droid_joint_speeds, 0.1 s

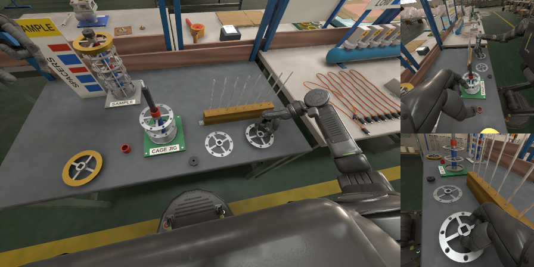R joints 11 53 4 93 98 -92 -35, 365 -350 30, -38 32 -87, 65 76 0, 15, tips 15 25 124, 15 67 125, 6 44 66, -10 40 59, -21 40 53. L joints 112 57 -81 72 139 -103 -27, 442 297 355, -47 -18 -86, -37 93 0, 29, tips 15 -16 124, 15 -77 126, 6 -44 74, -10 -40 66, -21 -39 59. Torso joints 214. Base. Head -11 53. Camera 122 -15 543, 49 -11 -87, -19 -98 2

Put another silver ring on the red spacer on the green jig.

[0.02, 0.16, 0.17, 0.43, 0.18, -0.04, 0.55, 1.00, 0.000, 0.000, 0.000, 0.000, 0.000, 0.000, 0.000, 0.000, 0.000, 0.000, 0.000, 0.000, 0.000, 0.000, 0.000, 0.00, 0.00, 0.00, 0.00, 0.00, 0.00, 0.00, 0.70, 0.000, 0.000, 0.000, 0.000, 0.000, 0.000, 0.000, 0.000, 0.000, 0.000, 0.000, 0.000, 0.000, 0.000, 0.000, 0.000, 0.000, 0.000, 0.00, 0.00, 0.00]
